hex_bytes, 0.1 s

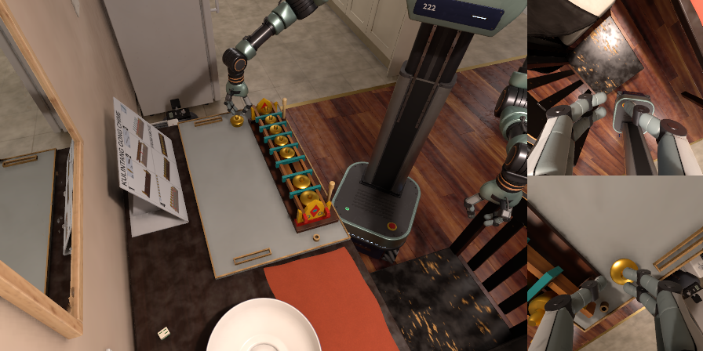R -103 956 1127, 1 100 0, -94 1 35, 22, tips 0 -20 145, 12 19 147, -12 19 147. L 603 833 533, 2 100 0, -93 1 38, 24, tips 0 21 145, 12 -20 147, -12 -20 146. Base. Camera 1800, 0 77 63, 100 0 0

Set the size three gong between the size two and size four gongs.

7CA842837810802813D3A800800800800800800800800800800800800800800800CEE800800800800800800800800800800800800
